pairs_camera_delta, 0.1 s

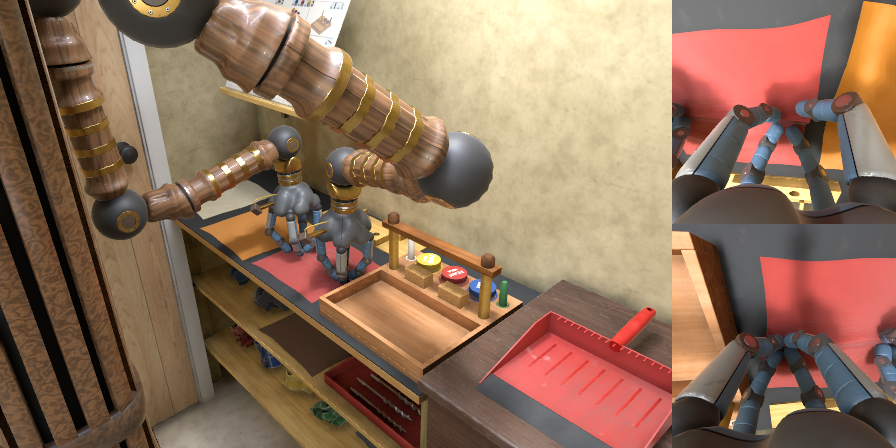R 18 119 1328, 0 85 52, 11 -52 85, 6, tips 0 -13 179, 14 -1 181, 0 13 181, -17 1 179. L -92 59 1458, 12 91 40, -99 6 15, 32, tips 0 36 177, 19 0 179, 0 -15 179, -20 -2 179. Base. Camera 1531, -5 -89 -46

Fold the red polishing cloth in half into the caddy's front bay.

R: position x=+4 y=+4 z=-1 rotation rx=-0.2 ry=+0.1 rz=-0.1 grip=-6 thumb thumb_x=+0 thumb_y=+6 thumb_z=-1 index index_x=-3 index_y=+1 index_z=-1 middle middle_x=+0 middle_y=-3 middle_z=-3 ring ring_x=+6 ring_y=-1 ring_z=-1 | L: position x=-4 y=+2 z=+4 rotation rx=-0.1 ry=+0.0 rz=+0.1 grip=-1 thumb thumb_x=+0 thumb_y=+5 thumb_z=+2 index index_x=-5 index_y=+0 index_z=+0 middle middle_x=+0 middle_y=+6 middle_z=+0 ring ring_x=+5 ring_y=+2 ring_z=+0 | base forward=+0 left=+0 turn_left=+0.0
